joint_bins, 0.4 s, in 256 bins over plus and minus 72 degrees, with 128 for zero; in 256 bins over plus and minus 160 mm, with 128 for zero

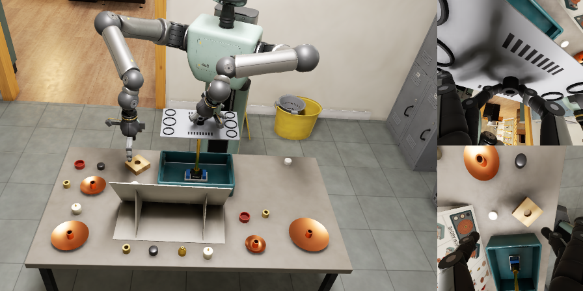R joints 117 31 -127 97 -65 20 -47, 558 -211 173, 0 1 -100, -94 -34 0, 110, tips 0 -65 145, 23 102 129, 0 63 147, -23 101 131. L joints 123 27 -111 97 -64 55 -54, 464 45 334, -35 -35 -87, 74 -68 -3, 22, tips 0 21 144, 23 -98 133, 0 -18 146, -23 -103 128. Torso joints 689. Base. Camera 1630 401 1245, -74 -17 -65, -30 95 9

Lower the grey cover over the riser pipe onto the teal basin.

128 128 128 128 128 128 128 223 128 128 128 128 128 128 128 128 128 128 128 128 126 128 128 128 129 126 128 14 128 128 128 128 128 128 128 128 128 128 128 128 128 128 128 128
